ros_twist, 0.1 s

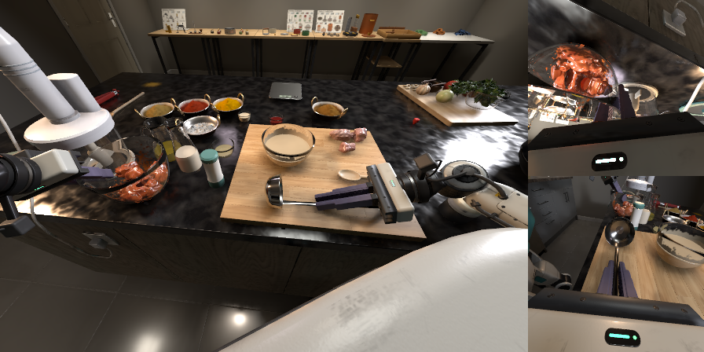R 324 -255 37, 43 80 -43, 88 -47 0, 12. L 599 246 61, 66 -18 -73, 0 97 -24, 14. Base. Head -22 47. Camera 144 -30 402, 63 -26 -73, -38 -93 0

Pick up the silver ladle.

right_twist: {linear: {x: 0.001, y: 0.000, z: 0.056}, angular: {x: 0.00, y: 0.00, z: 0.00}}
right_gripper: {position: 0.000}
left_twist: {linear: {x: -0.003, y: 0.006, z: 0.045}, angular: {x: 0.00, y: 0.00, z: 0.00}}
left_gripper: {position: 0.000}
cmd_vel: {linear: {x: 0.000, y: 0.000}, angular: {z: 0.00}}
head: {pan: 0.00, tilt: 0.00}
